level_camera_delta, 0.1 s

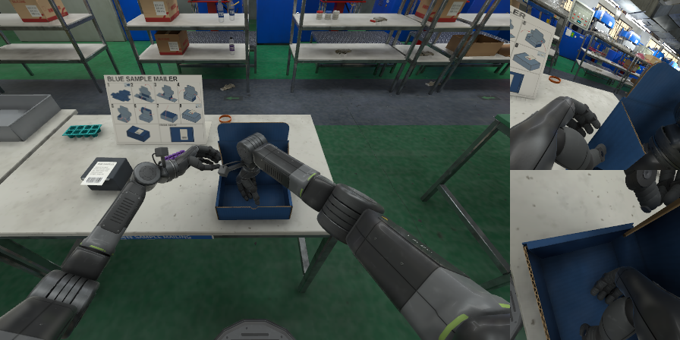R -10 614 442, 32 86 -41, -52 52 68, 47, tips 15 16 124, 21 78 126, 4 78 126, -12 78 122, -27 79 109. L -125 497 510, 90 42 9, 5 10 -99, 25, tips 15 -30 122, 21 -71 125, 4 -70 124, -12 -70 122, -28 -70 109. Base. Head 0 46. Camera 1447, 0 73 69, 100 0 0

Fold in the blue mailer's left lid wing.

R504511494497500498507t501500500i502513500m500500500r500500500l500500500 L472500499500500500512t500508502i500494500m500496501r500498500l500495500 B500500500
